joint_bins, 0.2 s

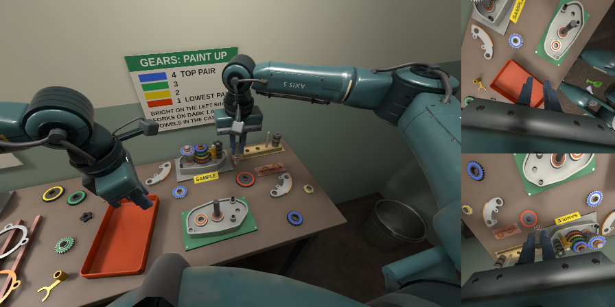R joints 91 36 -90 95 -90 90 -115, 486 -148 136, 1 0 -100, 10 100 0, 14. L joints 99 41 -95 122 -85 77 7, 372 88 159, 5 -16 -99, -96 -28 0, 22. Torso joints 352. Base. Camera 109 -23 497, 70 -20 -69, -27 -96 0

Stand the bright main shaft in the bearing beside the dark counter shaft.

132 123 132 155 133 133 158 0 127 161 126 141 126 133 119 50 128 128 128 128
